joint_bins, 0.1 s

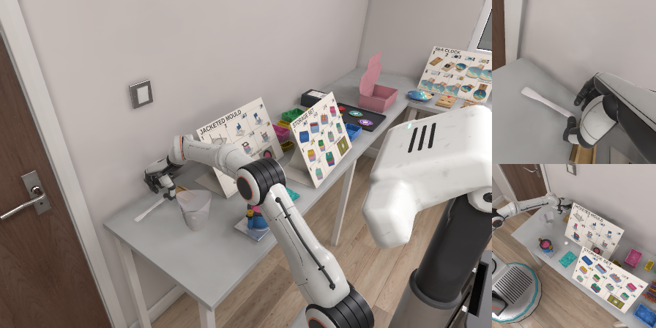R joints 15 47 62 7 42 -40, 856 -153 28, 0 0 -100, 100 4 0, 17, tips 24 39 154, 24 94 157, 9 62 106, -14 57 94, -30 56 85. Torso joints 368. Base. Camera -30 474 879, 50 -66 -56, -80 -61 1

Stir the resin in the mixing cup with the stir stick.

128 130 126 129 129 125 32 128 128 128 128 128 128 128 128 128 128 128 128 128 128 128 128 128 128 128
